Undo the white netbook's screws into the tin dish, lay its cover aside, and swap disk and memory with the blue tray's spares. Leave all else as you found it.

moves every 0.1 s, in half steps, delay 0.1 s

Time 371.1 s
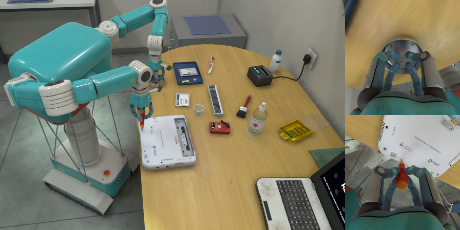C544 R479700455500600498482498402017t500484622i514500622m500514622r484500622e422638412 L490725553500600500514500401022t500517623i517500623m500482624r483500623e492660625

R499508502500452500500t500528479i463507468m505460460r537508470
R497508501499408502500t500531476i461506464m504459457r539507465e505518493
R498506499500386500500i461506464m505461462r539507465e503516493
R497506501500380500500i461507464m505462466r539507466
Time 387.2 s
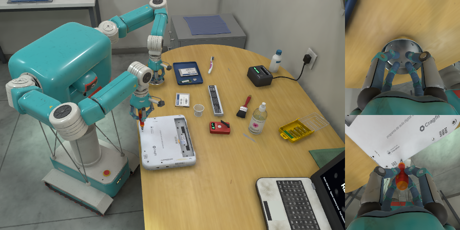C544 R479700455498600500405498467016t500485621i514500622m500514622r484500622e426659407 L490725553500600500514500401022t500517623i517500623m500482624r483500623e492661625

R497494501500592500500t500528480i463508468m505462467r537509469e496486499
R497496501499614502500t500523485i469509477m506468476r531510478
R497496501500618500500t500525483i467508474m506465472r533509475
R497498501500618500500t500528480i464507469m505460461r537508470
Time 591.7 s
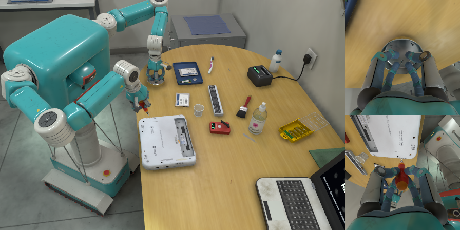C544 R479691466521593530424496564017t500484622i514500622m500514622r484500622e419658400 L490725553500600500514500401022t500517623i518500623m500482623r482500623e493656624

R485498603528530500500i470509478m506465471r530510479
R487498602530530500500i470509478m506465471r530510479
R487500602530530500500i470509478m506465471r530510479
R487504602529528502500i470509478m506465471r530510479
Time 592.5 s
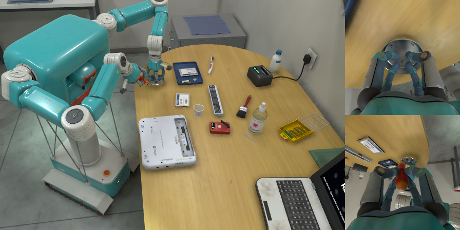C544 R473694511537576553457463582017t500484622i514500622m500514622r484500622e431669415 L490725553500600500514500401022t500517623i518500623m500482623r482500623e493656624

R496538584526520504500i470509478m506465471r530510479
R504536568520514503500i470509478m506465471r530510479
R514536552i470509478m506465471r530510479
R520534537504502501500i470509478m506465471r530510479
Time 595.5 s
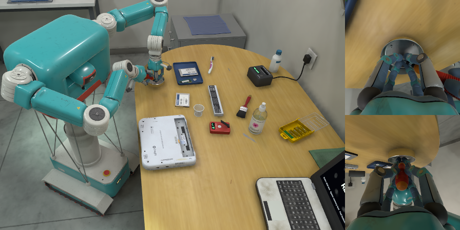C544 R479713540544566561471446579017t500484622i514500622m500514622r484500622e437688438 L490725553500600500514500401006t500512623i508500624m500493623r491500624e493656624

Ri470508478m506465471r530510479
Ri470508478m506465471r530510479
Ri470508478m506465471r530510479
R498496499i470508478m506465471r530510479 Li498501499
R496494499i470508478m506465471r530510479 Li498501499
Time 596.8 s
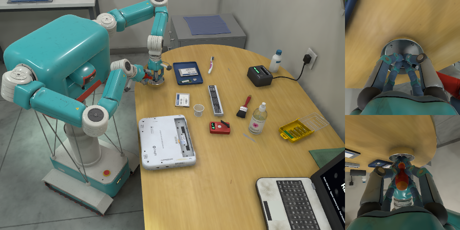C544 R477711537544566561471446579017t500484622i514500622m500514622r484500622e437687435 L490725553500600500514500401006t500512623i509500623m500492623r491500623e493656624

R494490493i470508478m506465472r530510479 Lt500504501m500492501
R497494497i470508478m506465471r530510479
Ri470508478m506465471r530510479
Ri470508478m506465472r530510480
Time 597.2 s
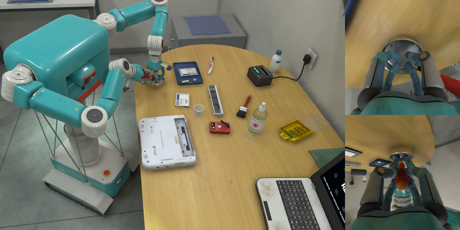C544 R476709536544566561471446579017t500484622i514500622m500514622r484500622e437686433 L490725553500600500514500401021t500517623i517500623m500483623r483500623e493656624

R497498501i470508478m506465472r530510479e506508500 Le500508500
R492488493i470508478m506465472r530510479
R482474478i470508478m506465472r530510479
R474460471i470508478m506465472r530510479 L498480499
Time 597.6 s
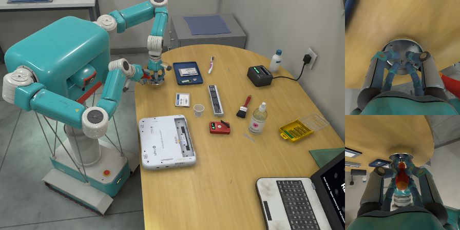C544 R476709535544566561471446579017t500484622i514500622m500514622r484500622e437687433 L490725553500600500514500401022t500518624i518500623m500482623r483500623e493657624

R471462470i470508478m506465472r530510479 L497462501
R475462469i470508478m506465472r530510479 L500448500
R475462469498500499500i470508478m506465472r530510479 L498444499
R481470478i470508478m506465472r530510479 L497442501
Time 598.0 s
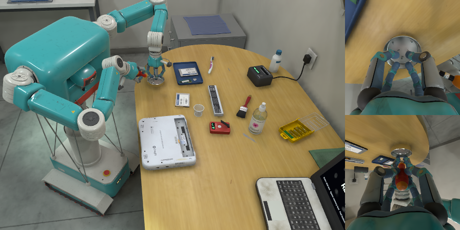C544 R471701529544566561471446579017t500484622i514500622m500514622r484500622e436683426 L490719553500600500514500401022t500518624i518500623m500482623r483500623e492654625

R491486490i470508478m506465472r530510479 L499444502
R496496499i470508478m506465472r530510479 L499458502
Ri470508478m506465472r530510479
Ri470508478m506465472r530510479
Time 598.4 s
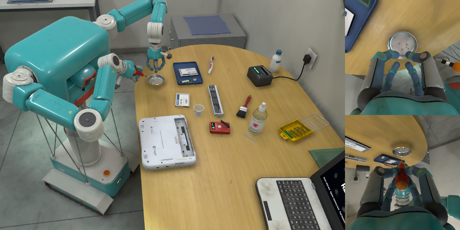C544 R468697525544566561471446579017t500484622i514500622m500514622r484500622e435680424 L490708553500600500514500401022t500518624i518500623m500482623r483500623e490649626

Ri470508478m506465472r530510479
Ri470508478m506465472r530510479
R501494496503504503500i470508478m506465472r530510479 L499492491497500501500t500509500i509500501m500491500r491500501
R505490487507510509500i470508478m506465472r530510479 L499484480493500502500t500514500i514500501m500486500r486500501
R510480467516524521500i470508478m506465472r530510479 L498468459483498504500r487500500
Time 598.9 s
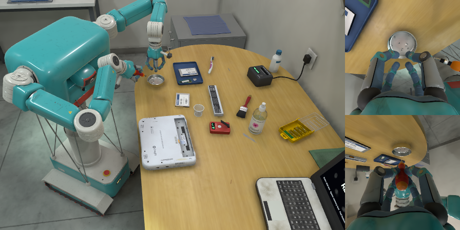C544 R468697525544566561472445579017t500484622i514500622m500514622r484500622e435681423 L490707552500600499514499401025t500520624i519500623m500481623r481500623e490649625

R515470450524538533500i470508478m506465472r530510479 L498452437474496507500i508500500
R518464434531550544500i470508478m506465472r530510479 L497440418466496511500
R522460425537558550500i470508478m506465472r530510479 L497434407463496512500e516492470
R523456421539560551500i470508478m506465472r530510479 L496430402461496513500
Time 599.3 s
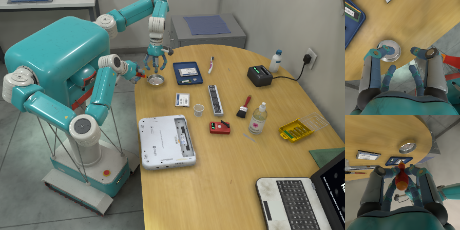C544 R472692515545566560507431572017t500484622i514500622m500514622r484500622e432682418 L490698539495598481517482403049t500532624i531500624m500469623r469500623e493649622

R524454419539562551500i470508478m506465472r530510479 L497428401461496513500
R523454421540562552500i470508478m506465472r530510479 L496428402461496513500
R524454419540564553500i470508478m506465472r530510479 L495430400458496514500
R523456421540562552500i470508478m506465472r530510479 L497434407461496513500
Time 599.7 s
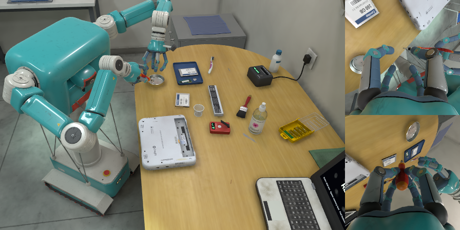C544 R478682498546567558561429534017t500484622i514500622m500514622r484500622e427684411 L489683517487588454522457412050t500532624i532500624m500469623r468500623e497648613

R523454423541564550500i470508478m506465472r530510479 L496438413463496512500
R522458425537562548500i470508478m506465472r530510479 L496450430471496510500
R522460431535556543500i470508478m506465472r530510479 L496464454480498507500
R515468448526542533500i470508478m506465472r530510479 L498480478
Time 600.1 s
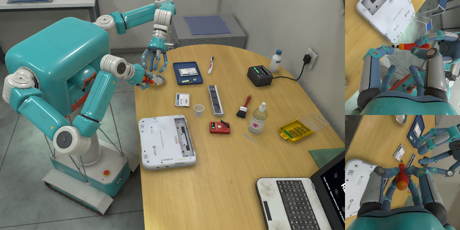C544 R484673481546569556588456481017t500484622i514500622m500514622r484500622e424681406 L489670498482572433529439427050t500532624i532500624m500469623r468500623e501650604

R508478467518528522500i470508478m506465472r530510479 L498492493496500500500
R504486484509516510500i470508478m506465472r530510479 L498498499
Ri470508478m506465472r530510479
R500496500i470508478m506465472r530510479
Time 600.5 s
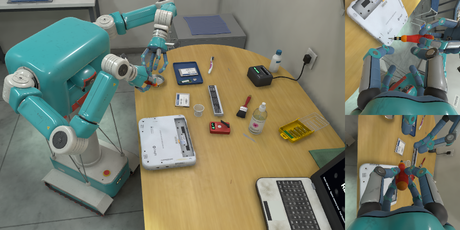C544 R486669473547570555586477455017t500484622i514500622m500514622r484500622e423678404 L489668495481568429530436430050t500532624i532500624m500469623r468500623e502651602

Ri470508478m506465472r530510479
R497498501500500500500i470508478m506465472r530510479
Ri470508478m506465472r530510479
Ri470508478m506465472r530510479e506506500 Le501510496
Ri470508478m506465472r530510479 L501498496
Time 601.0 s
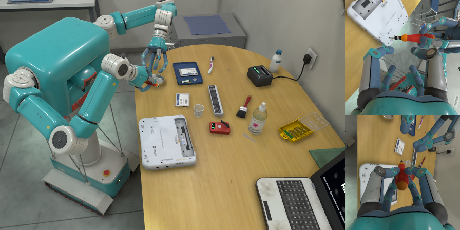C544 R487669473547570554586477455017t500484622i514500622m500514622r484500622e423678404 L489668495481568429530436430050t500532624i532500624m500469623r468500623e502651602

Ri470508478m506465472r530510479 L504500489
Ri470508478m506465472r530510479 L507498477
Ri470508478m506465472r530510479 L510504467501502498500
Ri470508478m506465472r530510479 L513510460
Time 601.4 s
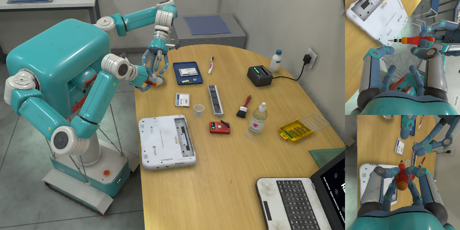C544 R486668473547569554586477455017t500484622i514500622m500514622r484500622e423679404 L490668492481568429530436430050t500532624i532500624m500469623r468500623e503652599

Ri470508478m506465472r530510479 L511514459499502497500
Ri470508478m506465472r530510479 L503516465499500497500
Ri470508478m506465472r530510479 L497518473
Ri470508478m506465472r530510479 L494518476
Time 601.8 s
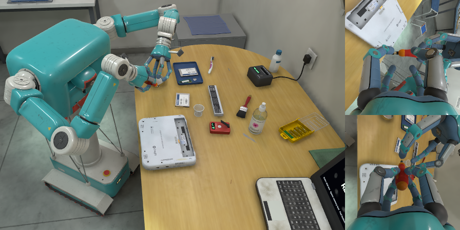C544 R487669473547570554586477455017t500484622i514500622m500514622r484500622e423679404 L493672484481569430528435429050t500532624i532500624m500469623r468500623e505654591

Ri470508478m506465472r530510479 L493516480
Ri470508478m506465472r530510479 L493510489
Ri470508478m506465472r530510479
Ri470508478m506465472r530510479
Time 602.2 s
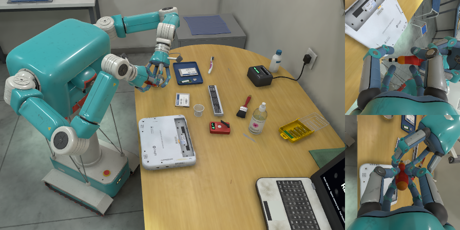C544 R487669473547569554586477455017t500484622i514500622m500514622r484500622e423679404 L492675479481569430528435429050t500532624i532500624m500469623r468500623e506656587

Ri470508478m506465472r530510479 Lt500494500i494500500m500505500r505500500
Ri470508478m506465472r530510479
Ri470508478m506465472r530510479 Lt500494500i494500500m500505500r505500500
Ri470508478m506465472r530510479 Lt500494500i494500500m500505500r505500500
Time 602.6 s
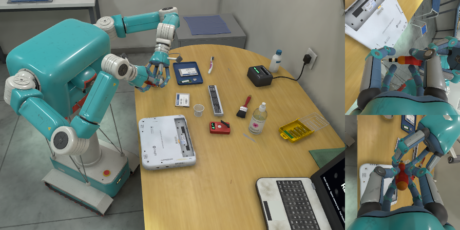C544 R487669473547569554586477455017t500484622i514500622m500514622r484500622e423679404 L492675480481569430528435429041t500527624i528500624m500472623r472500623e506656587

Ri470508478m506465472r530510479 Lt500494500i494500500m500505500r505500500
Ri470508478m506465472r530510479 Lt500494500i494500500m500505500r505500500
Ri470508478m506465472r530510479 Lt500494500i494500500m500506500r505500500
Ri470508478m506465472r530510479 Lt500498500i494500500m500506500r505500500
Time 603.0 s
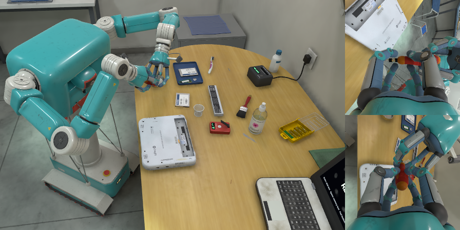C544 R487669473547570554586477455017t500484622i514500622m500514622r484500622e423679404 L492675480481568430528435429030t500520624i521500624m500477623r477500623e506656587

Ri470508478m506465472r530510479 Lt500500499i494500499m500506500r505500500
Ri470508478m506465472r530510479 Lt500500499i494500500m500506500r501500500
Ri470508478m506465472r530510479 Li494500499m500506499
Ri470508478m506465472r530510479 Li499500499m500506499r499500499
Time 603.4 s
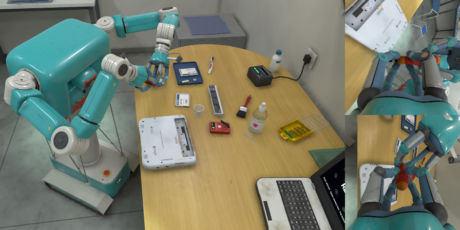C544 R487669473547570554586477455017t500484622i514500622m500514622r484500622e423679404 L492675480481569430528435429023t500520624i516500624m500484624r479500624e506656587

Ri470508478m506465472r530510479 Lt500495498i494500497m500505497r507500497
Ri470508478m506465472r530510479 Lt500490496i487500494m500512494r515500494
Ri470508478m506465472r530510479 Lt500485493i480500489m500519489r520500490
Ri470508478m506465472r530510479 Lt500486493i480500489m500519489r519500491
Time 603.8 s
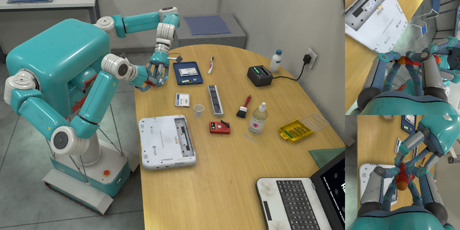C544 R487669473547569554586477455017t500484622i514500622m500514622r484500622e423679404 L492675480481569430528435429019t500518623i514500623m500486623r482500622e506656587

Ri470508478m506465472r530510479 Li480500488
Ri470508478m506465472r530510479 Lt500491496i486500493m500513494r513500495
Ri470508478m506465472r530510479
Ri470508478m506465472r530510479 Lm500513493r513500494
Ri470508478m506465472r530510479
Ri470508478m506465472r530510479
Ri470508478m506465472r530510479
Rt500517490i477506485m504473481r523507486
Rt500505498i493502497m502491496r507503497
Rt500499500i501500500m500501500r499500500
Rt500498500i502500500m500502500r498500500
Rt500497500i503500500m500503500r497500500
Rt500496500i505500500m500504500r496500500
Rt500489500i513500500m500513500r490500500
Rt500491500m500511500
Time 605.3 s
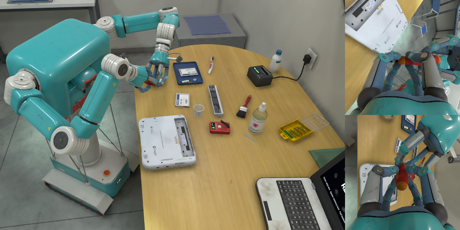C544 R487669473547570554586477455025t500480622i518500623m500518623r480500623e423679404 L492675480481569430528435429019t500518623i514500623m500486623r482500623e506656587

hold
Rt500498500
Rt500499501 Lm501513494
Lm501513494
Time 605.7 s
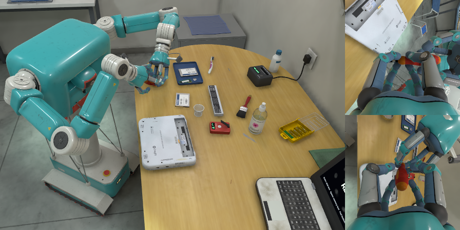C544 R487669473547569554586477455045t500470623i530500623m500529623r471500623e423679404 L492675480481569430528435429019t500518623i514500623m500486623r482500623e506656587

Lm501513494
Lm501513493
Lm502513493
Lm502513493
R495492496 Lm502513493
R490484492 Lm502513493
R482474485 Lm502513493
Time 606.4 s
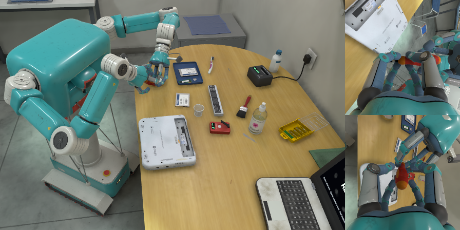C544 R486668472547569554586477455045t500470623i530500623m500529623r471500623e423679404 L492675480481569430528435429019t500518623i514500623m500486623r482500623e506656587

R475466476 Lm502513493
R470460467498500499500 Lm502513493
R464466459494502500500t500495500i505500501m500506501r494500501 L500498500501502498500m502513493
R462494443484508496500t500488500i512500501m500513501r488500501 L507500505501508492500m502513493
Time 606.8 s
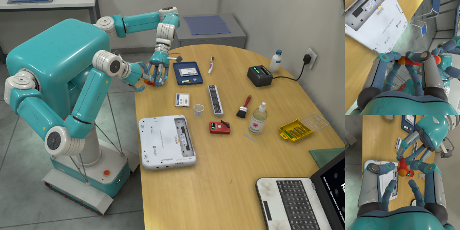C544 R481661466547570554586477455045t500470623i530500623m500529623r471500623e421675401 L492675480481569430528435429019t500518623i514500623m500486623r482500623e506656587

R460528430473514492500i511500500m500512500r488500500 L515506512502516484500m502513493
R464560426465520491500 L528514521505528470500m502513493
R469578429460522492500 L542522531509542459500m502513493
R473584430458520493500 L551528534511552453500m502513493
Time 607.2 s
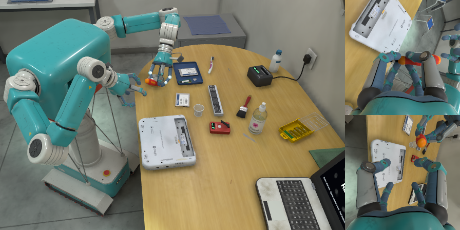C544 R474670451557576532579462451069t500459623i541500623m500541623r459500623e410675392 L497678483482574435505435424019t500518623i514500623m500486623r482500623e506656588

R472584432459520495500 L556532538513560449500t500490495i485501492m502514493r514501493
R475576437463520495500 L558532539512564451500t500489495i483501491m502516492r516501492
R478564445467516496500 L558532539513566454500t500487493i481501489m503517490r518501490
R484544462475510497500 L556532538514568456500m503518489r519501490
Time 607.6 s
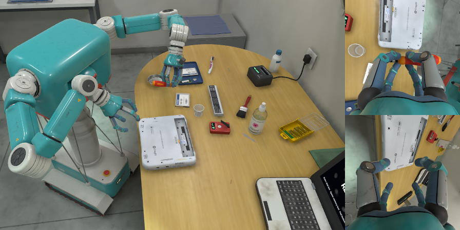C544 R469688435563578502570445454070t500458623i541500623m500542623r458500623e397680385 L509686491485585450451450429019t500518623i514500623m500486623r482500623e506658587

R489528477485508499500 L557532541515572459500m503518489r519501490
R495512492 L557532541516572463500i481501489m503518490
L558532539516574468500i481501489m503518490
L556532538518574470500i481501489m503518490
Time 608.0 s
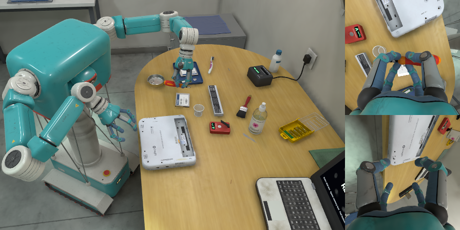C544 R468693430564577492567440457070t500458623i542500623m500542623r458500623e392682384 L522694501490594468410477462018t500518623i513500623m500486623r482500622e507660586

L556532538519576473500i481501489m503518490
L556532538521578478500i481501489m503518490
L557532536522578482500i481501489m503518490
L559534537523578485500i481501489m503518490
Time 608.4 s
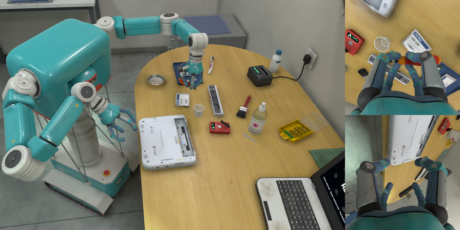C544 R468693430564577492567440456070t500458623i542500623m500542623r458500623e392682384 L534702510494599488401496515018t500518623i513500623m500486623r482500622e507661582

L552540537521574489500i481501489m503518490
L539558527515556493500i481501489m503518490
L523572517510536495500i481501489m503518490
L510558508505516498500t501489495i483501491m503515492r515501493
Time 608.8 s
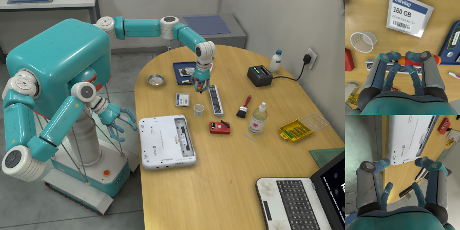C544 R468693430564577492567440456070t500458623i542500623m500542623r458500623e392682384 L544713517499600503418497558018t500518623i513500623m500486623r482500622e507664577

L501534503t501491496i486501492m503512494r512501494
L497514501i485501492m503512494r512501494
Li485501492m503512494r513501494
Li485501492m503512493r513501494
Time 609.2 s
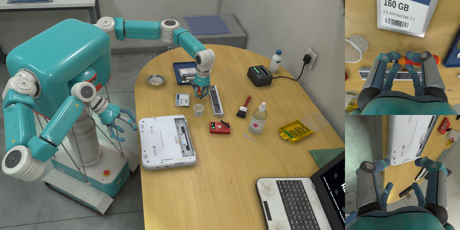C544 R468693431564577492567440456070t500458623i542500623m500542623r458500623e392682384 L545720517500600505421497561019t500518623i513500623m500486623r482500623e507668577

Li485501492m503512493r513501494
Li485501492m503512493r513501494
Li485501492m503512494r513501494
Li485501492m503512494r513501494
Li485501492m503512494r513501494
Li485501492m503512494r513501494
Li485501492m503512494r513501494
Li485501492m503512494r513501494
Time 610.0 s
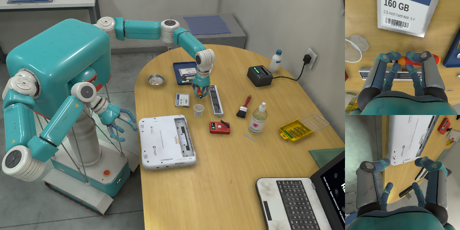C544 R468693430564577492567440456070t500458623i542500623m500542623r458500623e392682384 L545720517500600504421497561019t500518623i513500623m500486623r482500623e507668577

Re505508498 Li485501492m503512494r513501494e504508501
L497504501502500501500i485501492m503512494r513501494
L499520502i485501492m503512494r513501494
L500524500502500501500i485501492m503512494r513501494
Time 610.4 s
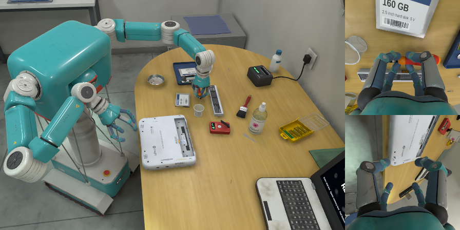C544 R468693430563577492567440456070t500458623i542500623m500542623r458500623e393683383 L545722517499600505421496561019t500518623i513500623m500486623r482500623e508670577

R497498501498500499500 L497526501i485501492m503512494r513501494
L498520499503502499500i485501492m503512494r513501494
L497516501i485501492m503512494r513501494
L497508501500500500500i485501492m504512494r513501494
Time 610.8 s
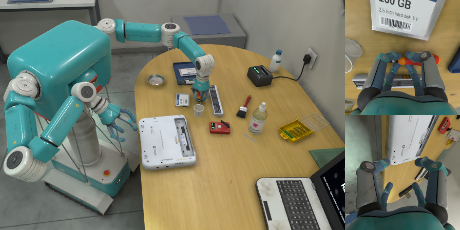C544 R468693430564577491567439457070t500458623i542500623m500542623r458500623e393683383 L545727517499600507421495562019t500518623i513500623m500486623r482500623e508672576

Li485501492m504512494r513501494
Lt501489495i483501491m504514493r515501493
Lt501488494i482501490m504516492r517501492
Lt501487493i481501489m502517491r518501491
L499498502t500494497i491500495m502508496r509500496
L497494501t500501500i501500500m500499500r499500500
L497492501t500502500i502500500m500498500r498500500
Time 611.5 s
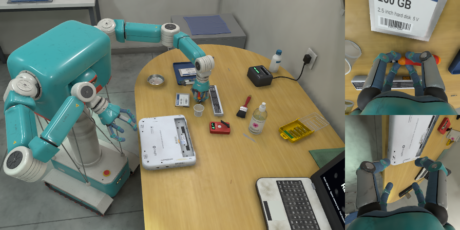C544 R468693430564577491567439457070t500458623i542500623m500542623r458500623e393683383 L545728517499600507421495561019t500518623i514500623m500486623r482500623e508673576

Lt500503500i503500500m500497500r497500500
L500494500t500503500i503500500m500496500r497500500
Lt500508500i512500500m500489500r491500500
L498494499t500512500i515500500m500486500r488500500
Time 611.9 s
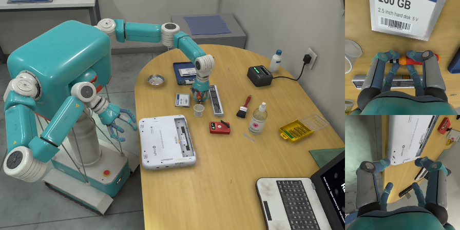C544 R468693430564577491567439457070t500458623i542500623m500542623r458500623e393683383 L545727517499600507421495561027t500522623i517500623m500482623r478500623e508672576

L497490501t500508500r492500500
L497480501
L499470502
L499460502r499500500
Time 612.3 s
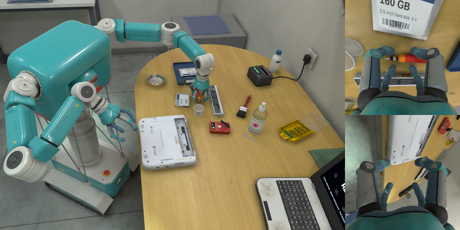C544 R468693430564577491567439457070t500458623i542500623m500542623r458500623e393683383 L545724517499600507421495561049t500531623i530500623m500470623r469500623e508671576

L500454500i501500500
L500464500m500499500
L497480501
hold
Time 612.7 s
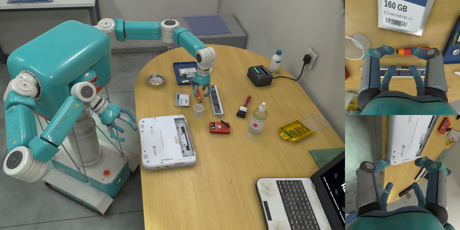C544 R468693430564577491567439457070t500458623i542500623m500542623r458500623e393683383 L545717517499600507421495561050t500531623i532500623m500469623r468500623e508668576

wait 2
L500498500
L500496500
L498488499
L497478501
